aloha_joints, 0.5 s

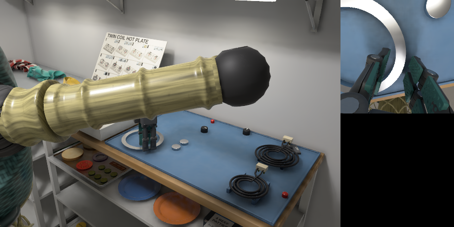R joints 115 56 56 133 -88 -72 103, 537 -216 898, 0 0 -100, -51 -86 1, 35. Torso joints 615. Base. Camera -146 -884 1444, 71 58 -41, 63 -77 0
[2.010, 0.985, 0.985, 2.318, -1.533, -1.260, 1.793, 0.31, 0.615, 0.000, 0.000, 0.000]

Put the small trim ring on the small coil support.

[2.005, 0.985, 0.978, 2.318, -1.544, -1.252, 1.795, 0.31, 0.615, 0.000, 0.000, 0.000]
